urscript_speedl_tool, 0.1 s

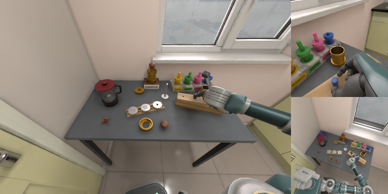R 318 402 431, -24 77 59, 93 0 37, 15, tips 15 26 124, 15 68 125, 7 44 74, -10 41 66, -22 39 59. Base. Head -13 44. Camera 515, 0 70 72, 100 0 0

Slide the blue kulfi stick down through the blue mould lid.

speedl(in_tool([-0.003, -0.003, 0.033, 0.00, 0.00, 0.00]), a=5)
rq_move(230)
set_thumb([0.000, 0.000, 0.000])
set_index([0.000, -0.011, 0.001])
set_middle([0.000, 0.000, 0.000])
set_ring([0.000, 0.000, 0.000])
set_little([0.000, 0.000, 0.000])
set_base([0.000, 0.000, 0.00])
set_head([0.00, 0.00])
